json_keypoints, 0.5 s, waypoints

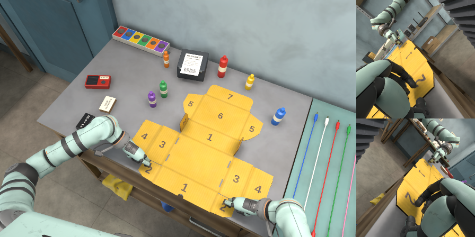R 410 -172 7, 0 21 -98, 1 98 21, 11, tips 14 23 91, 14 56 92, 5 37 62. L 412 180 7, 0 -21 -98, 1 98 -21, 11, tips 14 -23 91, 15 -56 91, 5 -37 62. Base. Camera 167 -96 903, 46 24 -86, 44 -90 -1
{"right": {"points": [409.5, -196.9, 124.5, 409.8, -186.6, 3.9, 410.1, -156.5, 10.4], "thumb": [14.3, 23.1, 90.7], "index": [14.3, 56.3, 91.9], "middle": [4.9, 36.5, 62.1]}, "left": {"points": [412.3, 204.6, 124.0, 412.7, 194.9, 3.4, 412.3, 164.4, 9.8], "thumb": [14.0, -22.9, 91.0], "index": [14.6, -56.3, 91.4], "middle": [5.3, -36.9, 62.2]}, "base": [0.0, 0.0, 0.000]}

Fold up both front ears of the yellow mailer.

{"right": {"points": [410.2, -182.0, 115.7, 410.7, -171.7, -4.8, 411.0, -141.8, 1.6], "thumb": [14.4, 22.8, 90.6], "index": [14.3, 56.2, 91.8], "middle": [5.3, 36.7, 61.7]}, "left": {"points": [411.0, 188.9, 115.7, 411.4, 179.2, -4.9, 411.0, 148.7, 1.6], "thumb": [14.2, -23.0, 91.0], "index": [14.7, -56.2, 91.3], "middle": [5.3, -36.9, 62.9]}, "base": [0.2, 0.6, 0.000]}
